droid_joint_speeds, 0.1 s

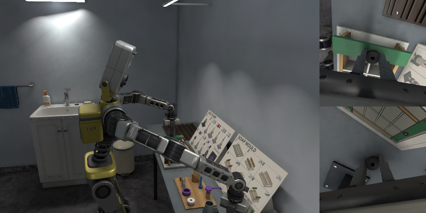R joints 76 49 -114 34 -65 63 -57, 488 -542 819, 0 0 -100, 60 -80 0, 28. L joints 79 47 -92 83 -97 79 119, 500 271 901, 0 0 -100, 99 -13 0, 28. Torso joints 456. Base. Camera -83 -1272 1620, 29 91 -29, 95 -30 0

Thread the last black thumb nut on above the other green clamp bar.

[0.53, 0.33, -0.10, 0.60, -0.28, 0.23, 0.31, 1.00, 0.00, 0.00, 0.00, 0.00, 0.00, 0.00, 0.00, 0.83, 0.000, 0.000, 0.000, 0.00]
